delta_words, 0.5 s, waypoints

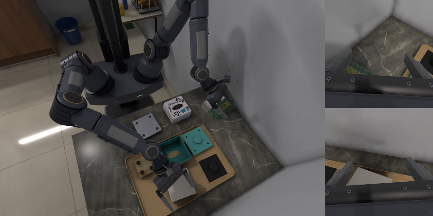R 108 707 22, 56 50 -66, -74 -4 -67, 110. L 348 650 401, 72 58 -40, -48 0 -88, 110. Base. Camera 818, 4 86 51, 100 -5 0

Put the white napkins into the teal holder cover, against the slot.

R down 40 away 46 tipaway 21 cw 24 tipleft 4 L left 1 tipaway 0 B500500500
